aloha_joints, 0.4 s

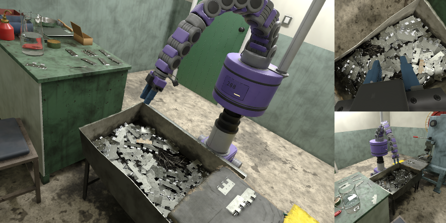R joints -2 21 20 20 -42 5 25, 644 -195 841, 34 -11 -93, -39 -92 -4, 40. Torso joints 137. Base. Camera 1336 423 1344, -71 -49 -50, -66 71 24
[-0.039, 0.363, 0.346, 0.349, -0.726, 0.089, 0.432, 0.42, 0.137, 0.000, 0.000, 0.000]

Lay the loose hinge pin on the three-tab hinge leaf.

[-0.022, 0.382, 0.401, 0.273, -0.160, 0.148, -0.450, 0.42, 0.137, 0.000, 0.000, 0.000]
